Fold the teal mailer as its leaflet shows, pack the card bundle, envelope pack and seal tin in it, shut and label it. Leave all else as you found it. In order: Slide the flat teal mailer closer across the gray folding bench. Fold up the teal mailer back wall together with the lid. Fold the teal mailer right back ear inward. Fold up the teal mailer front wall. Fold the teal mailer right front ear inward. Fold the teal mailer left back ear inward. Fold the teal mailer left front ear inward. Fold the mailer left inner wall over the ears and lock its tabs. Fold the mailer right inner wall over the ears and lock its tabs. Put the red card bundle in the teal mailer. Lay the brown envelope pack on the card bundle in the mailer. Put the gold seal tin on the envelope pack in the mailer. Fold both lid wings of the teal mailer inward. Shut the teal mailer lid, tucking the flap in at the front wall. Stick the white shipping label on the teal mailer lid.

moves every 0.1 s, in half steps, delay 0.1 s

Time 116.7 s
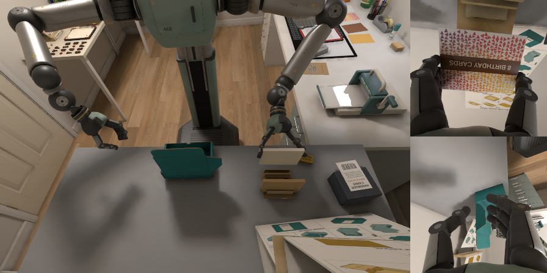C556 R395665360547587482537500593031t500475645i523523646m500523646r477523646e329580439 L552673340494526404600500494126t500580642i523425646m500424645r477423645e604606446

L486496510502500500500
L471492520506500499500
L451486531514500498500t500487505m500508503
L433484538520500499500
L423486539527500498500
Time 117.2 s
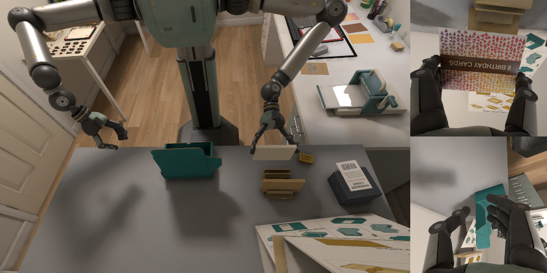C556 R395665360547587482537500593031t500475645i523523646m500523646r477523646e329580439 L544672345494534406600500494126t500580642i523425646m500424645r477423645e605606447

L422490534531500499500
L433492528531500499500
L452496521525500498500e486478461
L461498516522500499500
L465502515522498499500
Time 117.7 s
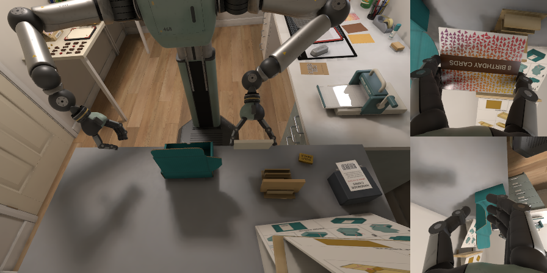C556 R395665360547587482537500593031t500475645i523523646m500523646r477523646e329580439 L526670352495556417600500494126t500580642i523425646m500424646r477423645e603602441

L465502515523498497500e460474419
L457502514527498498500e439462396
L451502513531498497500e420454387
L448502512533496497500e413458396
L432506510535496497500e402464400
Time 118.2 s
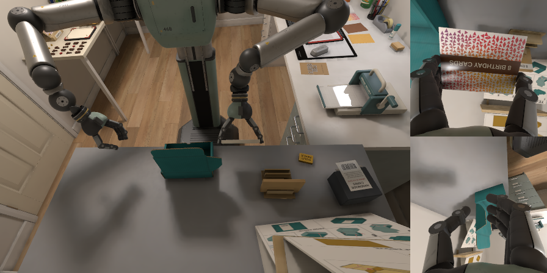C556 R395665360547587482537500593031t500475645i523523646m500523646r477523646e329580439 L514670355496573432600501495126t500580642i523426646m500424646r477423645e591593419

L410512504537496496500e380468401
L395516498537498496500e366462409
L386518493535498497500e362456426
L386520489533498499500e373468446
L387520487532500501500
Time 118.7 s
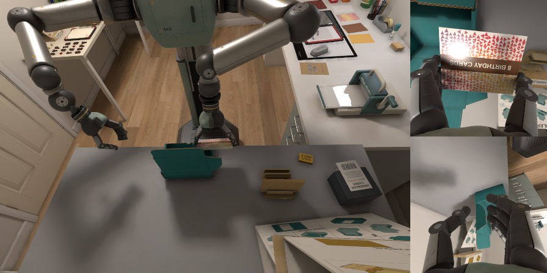C556 R395665360547587482537500593031t500475645i523523646m500523646r477523646e329580439 L487675354500591458600499498126t500580642i523426646m500424646r477423645e558583395

L393526486530502501500
L407536488526500500500
L429548489520500501500
L451560492514500502500
L472570496508500501500
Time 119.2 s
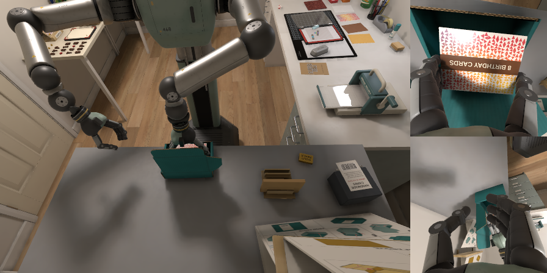C556 R395665360547586482537500593031t500475645i523523646m500523646r477523646e329580439 L460688350500599483600500498126t500580642i523426646m500424646r477423645e525590387

L490570498e466540499
L498564500e478544501
L502554502502500502500e490544502
L502542502504500501500t500488505i500507502m500508503r500511504e489534504
L502532502504500501500
